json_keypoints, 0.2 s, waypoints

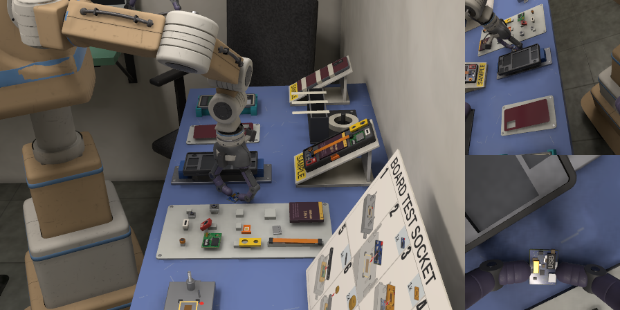R 343 -359 -1, 1 0 -100, 54 -84 0, 19, tips 0 -18 130, 0 18 131. L 297 66 301, -10 -74 -67, -83 43 -35, 126, tips 0 75 146, 0 -74 147. Base. Camera -22 -1456 800, 27 81 -51, 93 -35 -6
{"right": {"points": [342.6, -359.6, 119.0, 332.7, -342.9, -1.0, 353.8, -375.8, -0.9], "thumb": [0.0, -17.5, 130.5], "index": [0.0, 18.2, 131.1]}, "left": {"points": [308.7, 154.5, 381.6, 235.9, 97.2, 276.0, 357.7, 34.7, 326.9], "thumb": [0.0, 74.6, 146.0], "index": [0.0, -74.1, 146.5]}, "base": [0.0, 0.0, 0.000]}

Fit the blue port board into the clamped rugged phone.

{"right": {"points": [342.5, -359.8, 118.2, 336.8, -349.6, -1.8, 349.5, -369.4, -1.8], "thumb": [0.0, -16.5, 128.4], "index": [0.0, 13.3, 128.0]}, "left": {"points": [308.9, 154.5, 381.5, 236.1, 97.2, 275.9, 358.0, 34.7, 326.9]}, "base": [-0.1, -0.1, 0.000]}
